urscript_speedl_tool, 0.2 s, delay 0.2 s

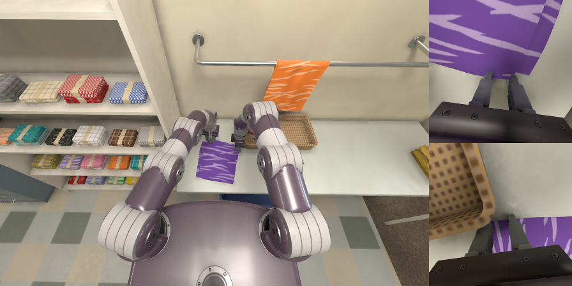R 140 864 519, 5 100 0, -10 0 -99, 31. L -22 864 581, 1 100 8, -99 0 14, 31. Base. Head 0 57. Camera 880, 0 84 54, 100 0 0

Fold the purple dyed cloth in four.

speedl(in_tool([-0.004, 0.005, 0.001, 0.00, 0.00, 0.00]), a=5) # right
rq_move(193) # right
speedl(in_tool([0.000, -0.007, 0.002, 0.00, 0.00, 0.00]), a=5) # left
rq_move(194) # left
set_base([0.000, 0.000, 0.00])
set_head([0.00, 0.00])
